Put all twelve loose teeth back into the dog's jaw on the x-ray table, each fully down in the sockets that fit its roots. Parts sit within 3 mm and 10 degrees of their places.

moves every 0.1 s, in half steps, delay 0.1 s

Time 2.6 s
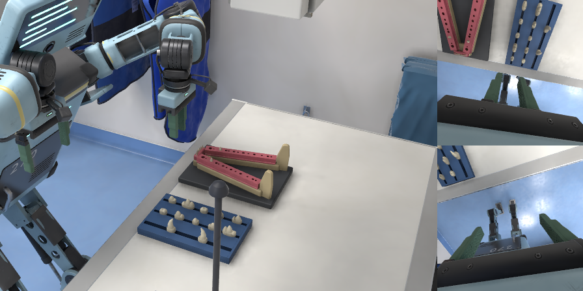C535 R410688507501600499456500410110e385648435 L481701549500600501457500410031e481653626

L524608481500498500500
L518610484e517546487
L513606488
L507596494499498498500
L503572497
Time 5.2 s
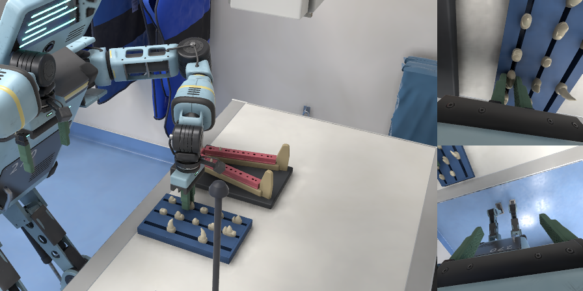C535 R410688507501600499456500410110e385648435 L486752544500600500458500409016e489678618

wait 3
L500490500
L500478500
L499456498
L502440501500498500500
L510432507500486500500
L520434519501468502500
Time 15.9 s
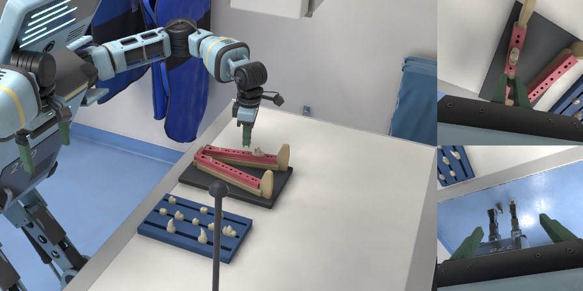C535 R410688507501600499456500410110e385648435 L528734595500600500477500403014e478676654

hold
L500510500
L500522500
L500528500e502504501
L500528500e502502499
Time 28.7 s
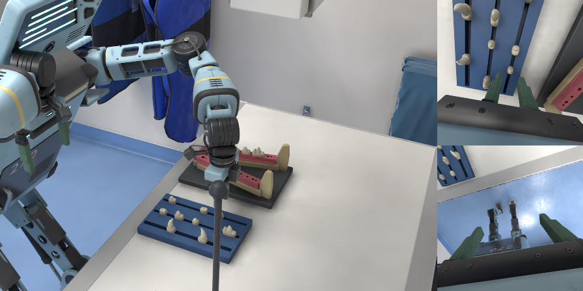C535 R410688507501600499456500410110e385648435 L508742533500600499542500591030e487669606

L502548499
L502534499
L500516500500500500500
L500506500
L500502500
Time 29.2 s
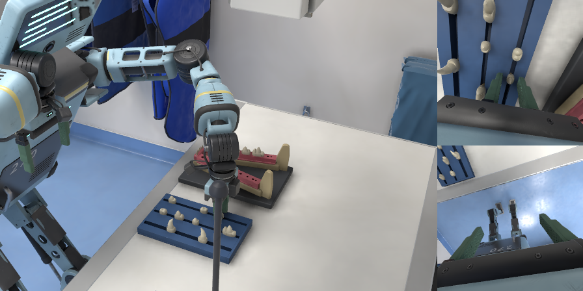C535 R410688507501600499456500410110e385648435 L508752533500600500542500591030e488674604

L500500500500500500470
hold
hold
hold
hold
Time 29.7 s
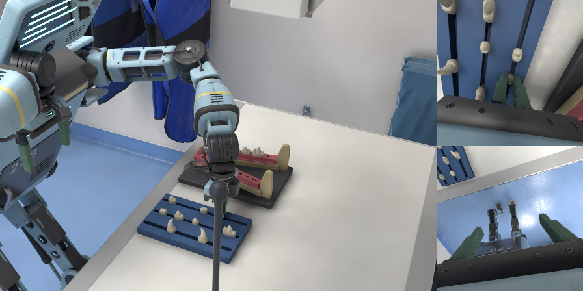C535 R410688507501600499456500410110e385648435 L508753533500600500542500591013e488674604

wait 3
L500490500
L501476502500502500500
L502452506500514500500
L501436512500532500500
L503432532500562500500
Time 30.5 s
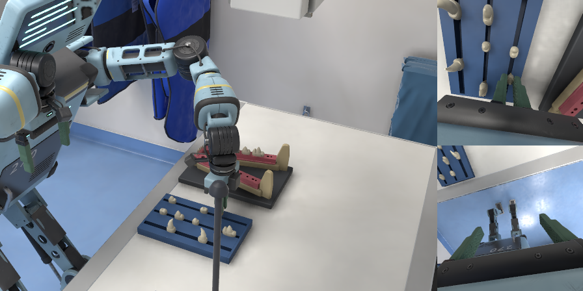C535 R410688507501600499456500410110e385648435 L509745534500600500548500588013e488672606

L504442555501588502500
L506456571501600502500
L508470579500604500500e493490577
L508482583502604499500
L506488586502604499500
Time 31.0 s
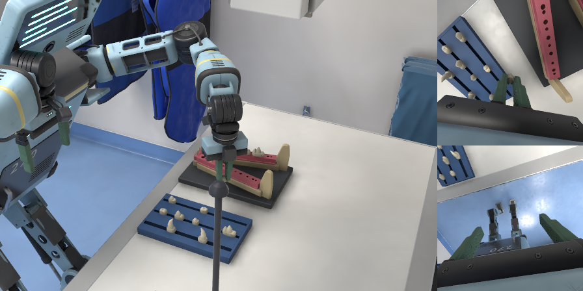C535 R410688507500600499456500410110e385648435 L510733551500600499597500523013e487667622

L508494585500604500500
L509498587500604500500
L509500587502604501500e478514575
L508500585502602501500e476510567
L508502583500600500500e472514569
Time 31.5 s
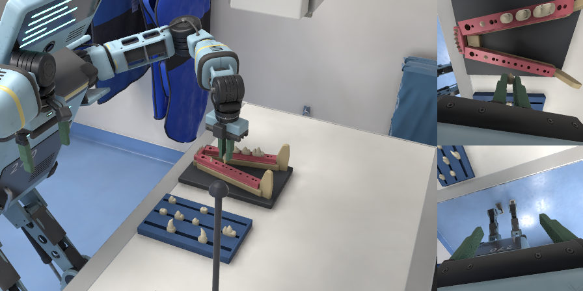C535 R410688507501600499456500410110e385648435 L512732574500600500575500434013e482671643

L508504583500600500500e470518567
L508502579500600500500e469514559
L507504573502598499500
L506508557502578499500
L504508536500552500500
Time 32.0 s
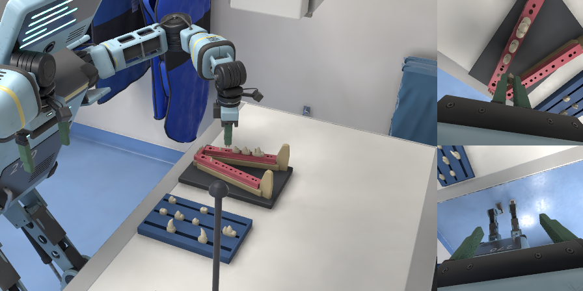C535 R410688507501600499456500410110e385649435 L514733595501600500495500400013e474675660

L501506516500526500500
hold
L499500498502502499500
hold
hold
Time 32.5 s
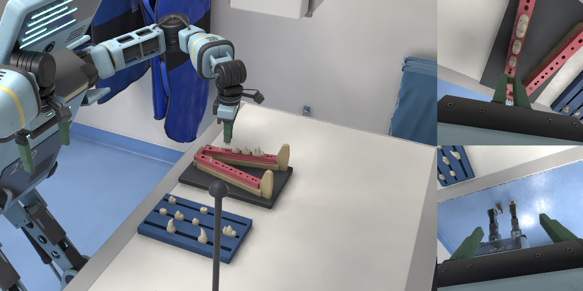C535 R410688507501600499456500410110e385648435 L514734598501600500478500402013e472676663

L500510500
L500520500
L500528500
L500528500
L500526500498500501500
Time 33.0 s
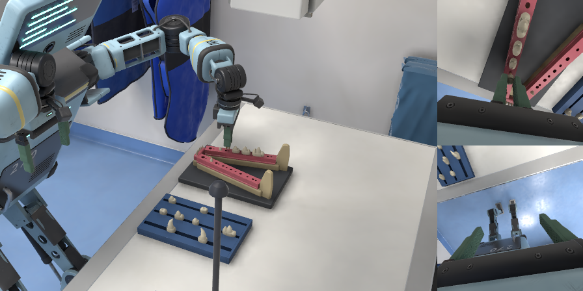C535 R410688507501600499456500410110e385648435 L514738598501600500478500402013e473678663

L500522500
L500516500
L500510500
L500506500
hold
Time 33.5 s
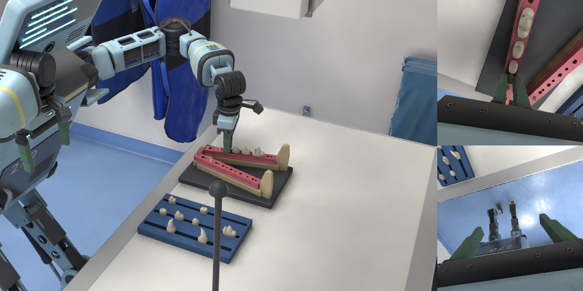C535 R410688507501600499456500410110e385648435 L514742598500600499478500402013e473679663

hold
L500500500500500500517
hold
hold
hold
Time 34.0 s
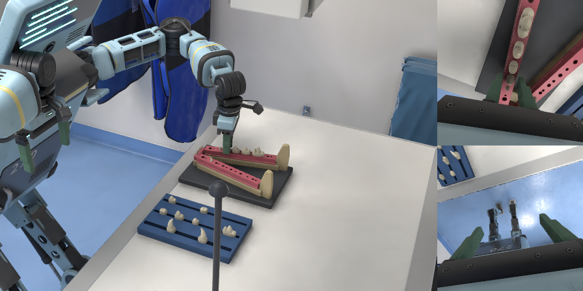C535 R410688507501600499456500410110e385648435 L514743598500600499478500402030e473679663

hold
L500490500
L498476499
L487460483
L474452462500502500500e509472481
L459462437500506500500
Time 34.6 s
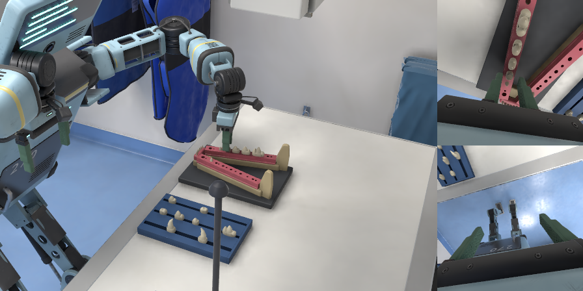C535 R410688507501600499456500410110e385648435 L513738597500600499478499402030e473678663

L444480421500508500500
L437492414501508502500
L437496412501508502500
L436498410500508500500e530480431
L436500410500508500500e527478430
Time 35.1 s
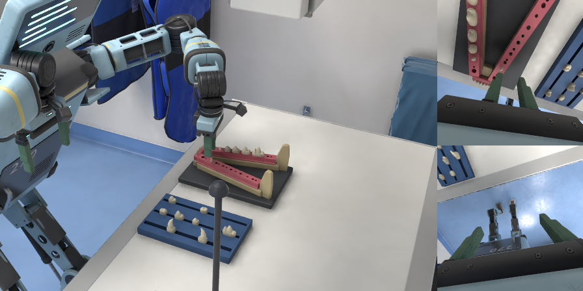C535 R410688507500600499456499410110e385648435 L499732577500600500472500404030e479673651

L437500412500508500500e526484424
L437502412498508501500e522486419
L437506412498510501500e518486411
L439508412500510500500
L441520417500508500500
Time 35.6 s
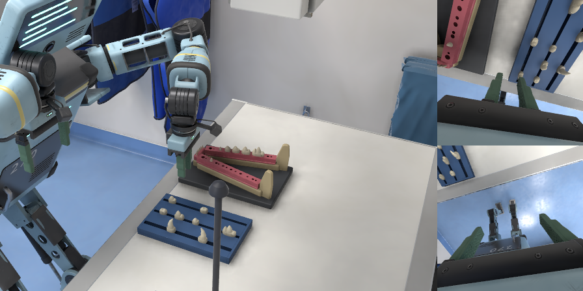C535 R410688507500600499456499410110e385648435 L482733553500600500464500407030e486668629

L447528426498508501500
L465534450498506501500
L482530474500504500500
L494520493
hold
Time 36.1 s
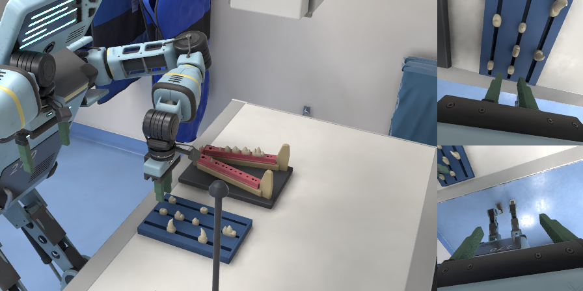C535 R410688507501600499456500410110e385648435 L471740537500600500459500409030e488670610

hold
L500500500
hold
L500518500
L498538501e503512495
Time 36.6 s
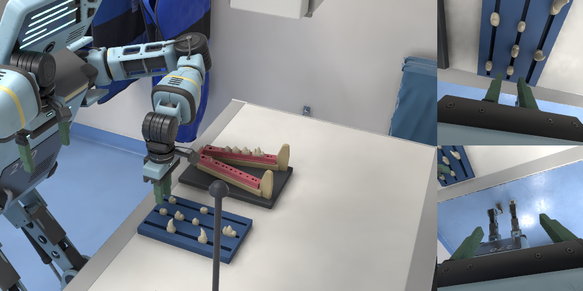C535 R410688507501600499456500410110e385648435 L470741537500600500458500409030e488671610

L498550501
L500548500
L500536500
L500522500
hold
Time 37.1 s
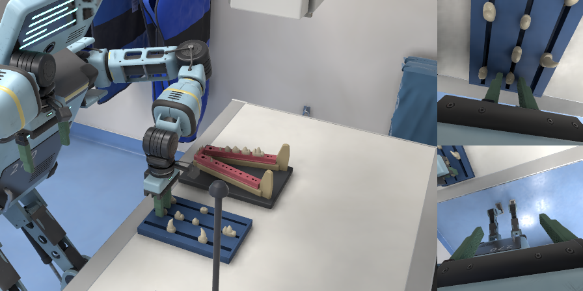C535 R410688507501600499456500410110e385649435 L470752537500600500458500409030e489676609

hold
L500500500498500501470
hold
hold
hold
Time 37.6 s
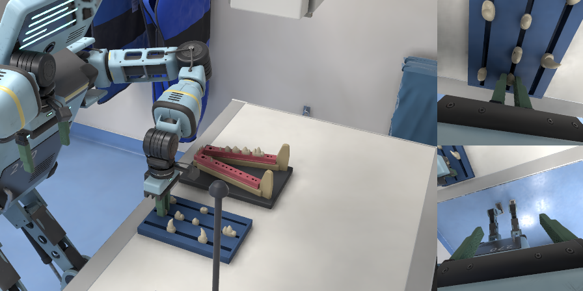C535 R410688507501600499456500410110e385649435 L470753537500600499458499409015e489677609

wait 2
L500486500
L502468501500498500500
L507442504500486500500
L516422512502468499500
L537418527502438499500e491452540
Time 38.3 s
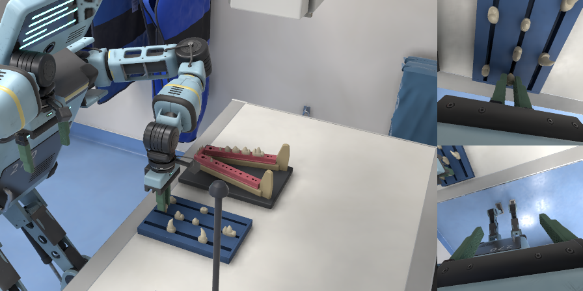C535 R410688507501600499456500410110e385649435 L471746537500600499462499407015e488674611

L558430541501412502500e490458557
L574450553499400502500e490476565
L584470559500396500500e490488565
L587484562500396500500e490494557
L587492564502396499500e490498551
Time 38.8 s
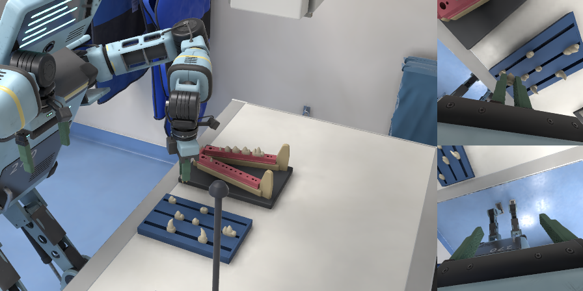C535 R410688507500600499456500410110e385649435 L487730548500600499538500407015e486665625

L589496564502396499500e490500545
L589500564500396500500e491504540
L589500564499396498500
L587502564501396498500
L587502562502396499500
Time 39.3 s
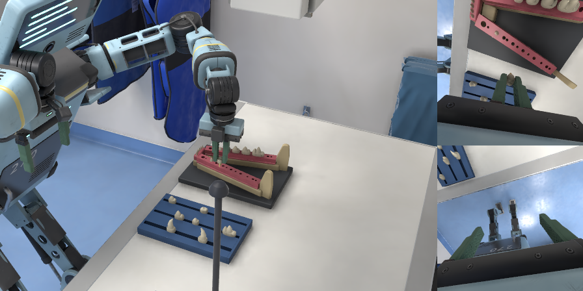C535 R410688507501600499456500410110e385648435 L510729565500600499598500479015e483666638

L587500562500396500500e497502511
L587502564500398500500e498502507
L587504564501398498500e501502498
L582514561502396499500
L573516552501400498500
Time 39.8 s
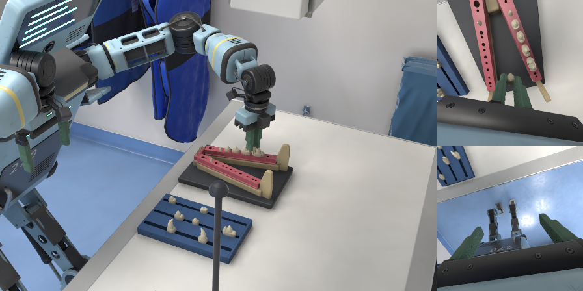C535 R410688507501600499456500410110e385648435 L534729583499600499573501568015e483667640

L552520535501426498500
L528518519500454500500
L510512507500478500500
hold
hold
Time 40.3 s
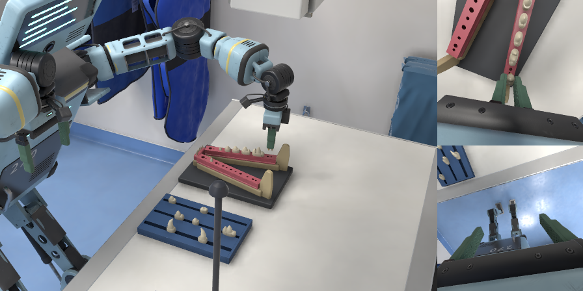C535 R410688507501600499456500410110e385648435 L546734591500600500522501598015e484670637

hold
L498512501
L496522501
L496528501
L498528501
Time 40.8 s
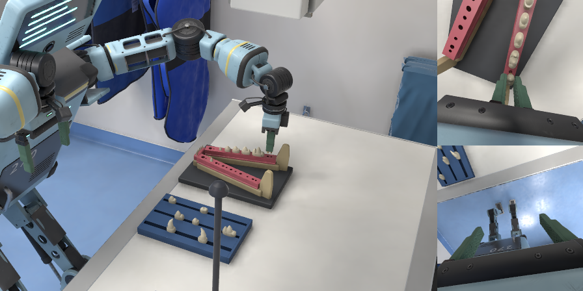C535 R410688507501600499456500410110e385648435 L545737591500600500522500597015e484671638

L500526500
L500520500
L500526500
L500528500
hold
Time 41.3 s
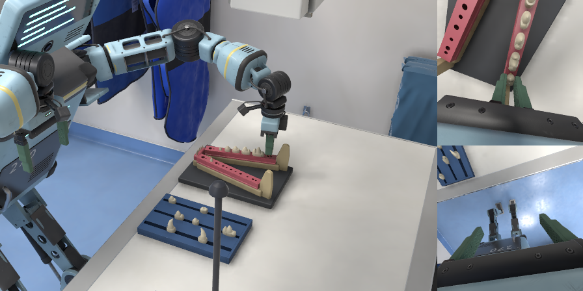C535 R409688507501600499456500410110e385648435 L545739591501600500522500598015e485673638

L502528501
hold
hold
L502514501
L502500501
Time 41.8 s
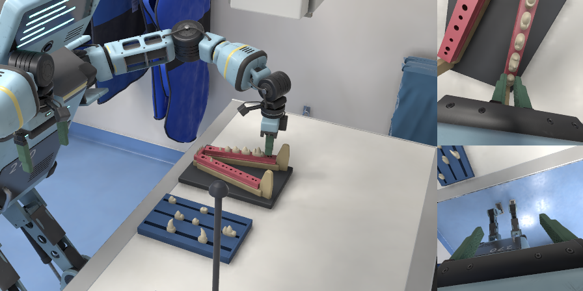C535 R409688507501600499456500410110e385648435 L545739591500600500522500598015e485673638

L504492499
L504486499
L502486499
L502490499
hold
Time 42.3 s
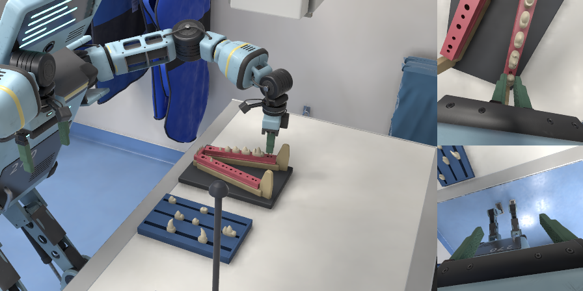C535 R410688507501600499456500410110e385648435 L545737591500600500522500598015e485672638

hold
hold
hold
L500504500502500508500
L500508500503500516500
L501512498
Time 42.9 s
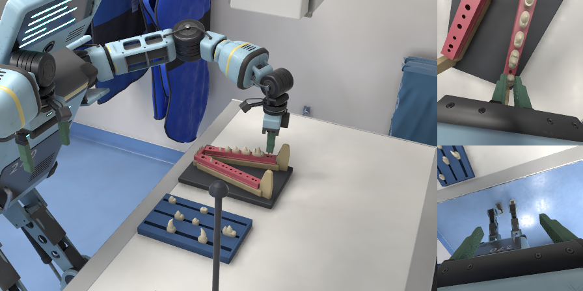C535 R410688507501600499456500410110e385648435 L545737591498600500522500598015e485672636

L500518500501500504500
L501520502
L501518502
L500516500e501500498
L500512500
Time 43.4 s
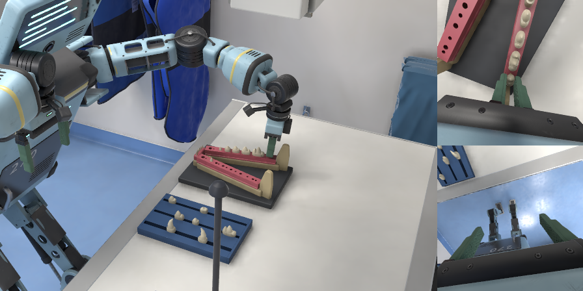C535 R410688507501600499456500410110e385648435 L546741591493600501522501598015e486675633

hold
L500502500
hold
hold
L500500500500500500515
L500498500
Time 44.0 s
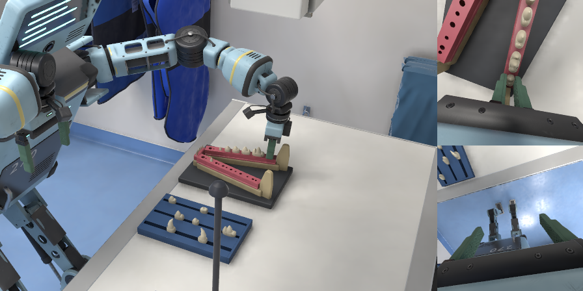C535 R410688507501600499456500410110e385648435 L546743591493600501522501598015e487675633

L500488500
L499474496499500498500
L488456481
L476446461499502498500
L463458438499504498500
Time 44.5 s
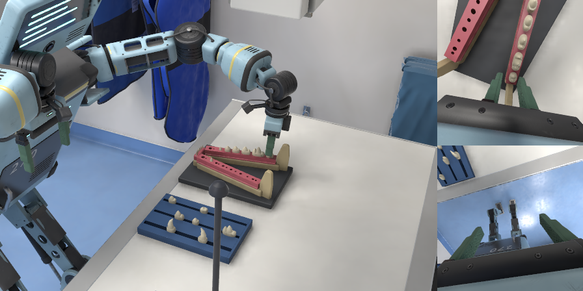C535 R410688507501600499456500410110e385648435 L544736588494600501522501597030e486672633

L451476418499506498500
L447490409499508498500
L445494410499506498500e502480464
L445498410499506498500
L445500410499506498500
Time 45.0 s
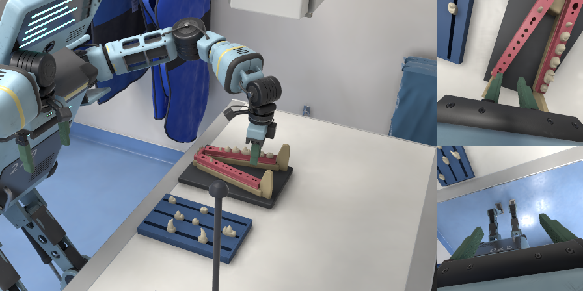C535 R410688507500600499456499410110e385648435 L531731566496600501528500596030e486667627

L447500409499506498500
L447502409500506500500
L447500409498508501500
L445500410498508499500e497492438
L445502410499506498500e493490431
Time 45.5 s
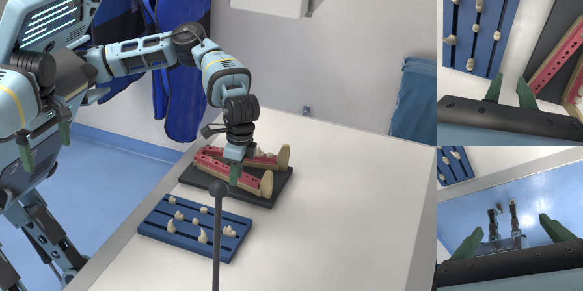C535 R410688507501600499456499410110e385648435 L516731542497600501534500594030e487665613

L445504410499506498500e489492428
L447508409499506498500
L447516411499506498500
L451526418498506499500
L457534431498506499500
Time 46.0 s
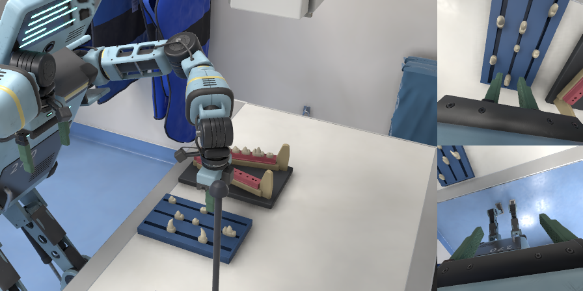C535 R410688507500600499456499410110e385648435 L501734518499600501539500592030e484664593

L475536457499506498500
L488530481
L499518496
L500506500
hold
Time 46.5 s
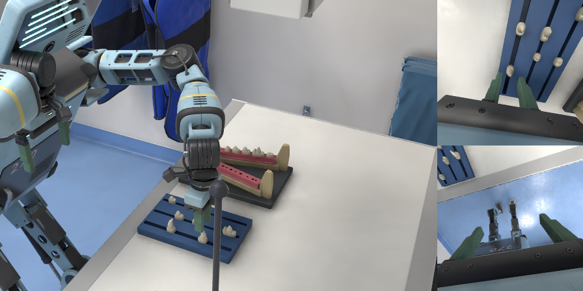C535 R410688507501600499456500410110e385648435 L497741510500600500542500591030e482669584

hold
L500520500
L500542500
L500554500
L500548500
L500534500
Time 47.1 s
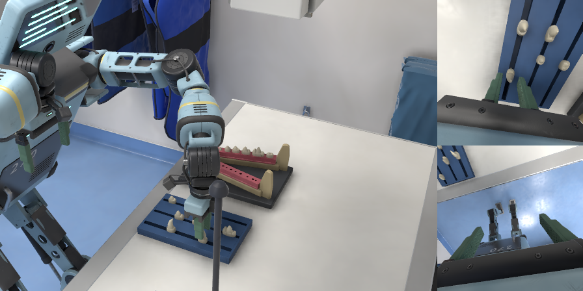C535 R410688507501600499456500410110e385648435 L497748510500600500542500591030e482673583

L501518502
hold
hold
L500500500500500500470
hold
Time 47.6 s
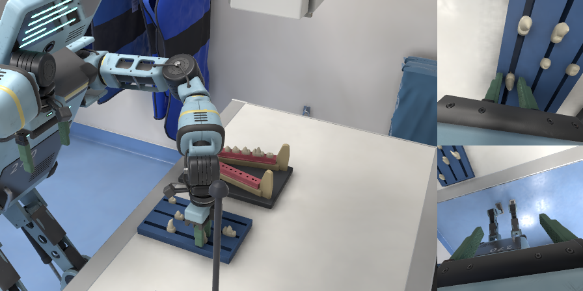C535 R410688507501600499456500410110e385648435 L497753510500600500542500591030e483675583

hold
hold
hold
hold
L500486500
L500470500500502500500
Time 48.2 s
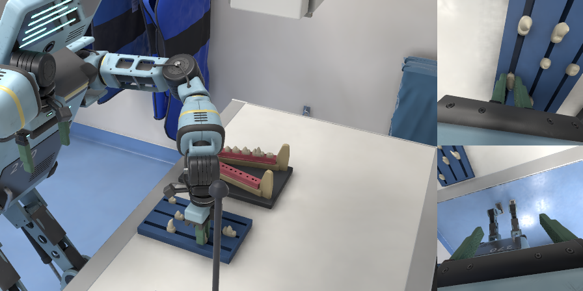C535 R410688507501600499456500410110e385648435 L497753510500600500542500591016e483675583

L499444504500512500500
L501426516500528500500
L503426545500554500500e507454554
L505442574501578502500e513462582
L507460594501590502500
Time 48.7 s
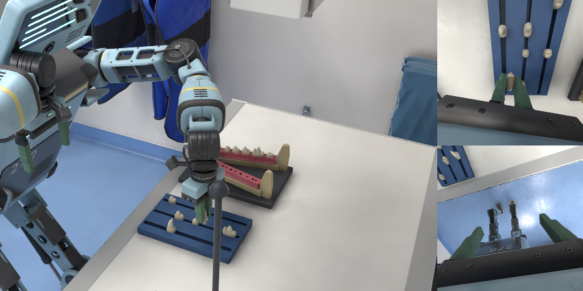C535 R410688507500600499456500410110e385648435 L497737517501600500567500574016e483667589

L506476600501590502500
L507488604500590500500
L507494604500592500500
L505498603502592499500e498508601
L505500605502592499500e491506596
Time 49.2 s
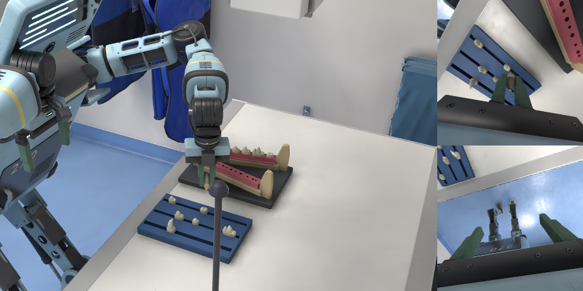C535 R410688507501600499456500410110e385649435 L499732544501600499600499500016e487665617

L505500605502592501500
L505502605501592502500
L507500604500590500500
L507500604502590499500
L505500605502592499500e461516586
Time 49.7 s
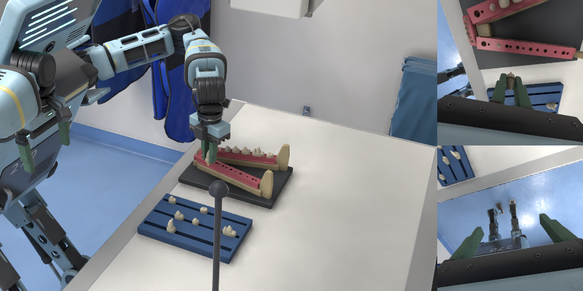C535 R410688507501600499456500410110e385648435 L501732572501600499566499425016e482670644

L507502602500592500500
L506504598501592502500
L505506590502588501500
L504508565502568499500
L502508537502542499500
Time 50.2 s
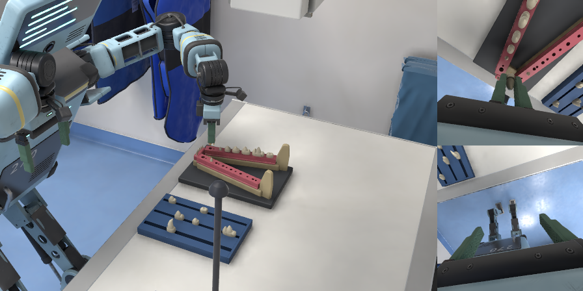C535 R410688507501600499456500410110e385648435 L502733598500600499491499400016e470676666

L501506516502520499500
hold
hold
hold
L500512500
L500522500
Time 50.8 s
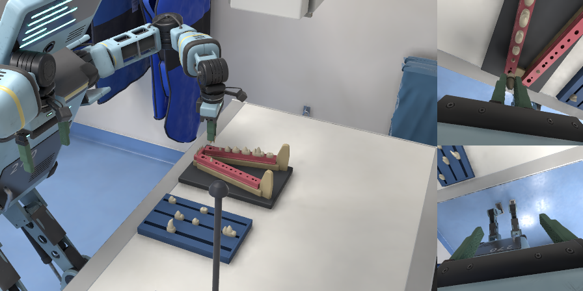C535 R410688507501600499456500410110e385648435 L502734601500600500478500402016e467678670

L500528500
L500528500
L500526500
L500520500
L500514500e498496499
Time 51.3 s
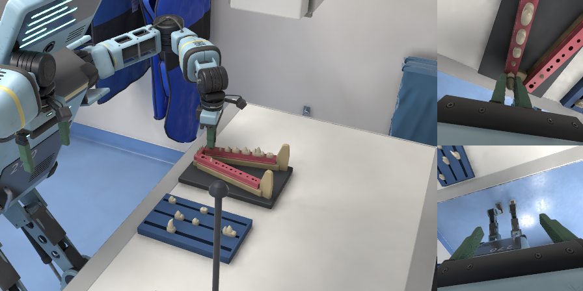C535 R410688507501600499456500410110e385648435 L502740601500600500478500402016e468680670

L500510500
hold
hold
hold
L500500500500500500514
hold
